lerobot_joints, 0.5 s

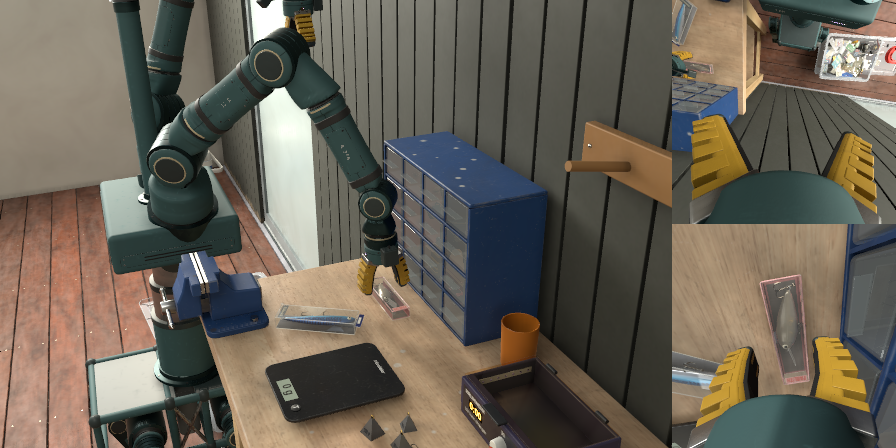R joints 28 33 -18 109 -9 25 55, 419 -490 50, 5 0 -100, 100 0 5, 57. L joints -46 20 3 85 -14 91 51, 387 -72 490, 0 0 -100, 0 100 0, 87. Torso joints 181. Camera -93 -1749 823, 28 86 -42, 94 -33 -4
{"right_j1.pos": 27.7, "right_j2.pos": 32.5, "right_j3.pos": -17.6, "right_j4.pos": 108.5, "right_j5.pos": -8.7, "right_j6.pos": 24.9, "right_j7.pos": 55.4, "right_grip.pos": 65, "left_j1.pos": -46.1, "left_j2.pos": 19.9, "left_j3.pos": 3.3, "left_j4.pos": 84.9, "left_j5.pos": -14.0, "left_j6.pos": 90.7, "left_j7.pos": 51.1, "left_grip.pos": 100, "t1.pos": 180.6}

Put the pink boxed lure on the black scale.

{"right_j1.pos": 28.7, "right_j2.pos": 37.0, "right_j3.pos": -16.9, "right_j4.pos": 106.7, "right_j5.pos": -8.0, "right_j6.pos": 22.2, "right_j7.pos": 55.0, "right_grip.pos": 64, "left_j1.pos": -46.1, "left_j2.pos": 19.9, "left_j3.pos": 3.3, "left_j4.pos": 85.0, "left_j5.pos": -14.0, "left_j6.pos": 90.6, "left_j7.pos": 51.1, "left_grip.pos": 100, "t1.pos": 180.6}
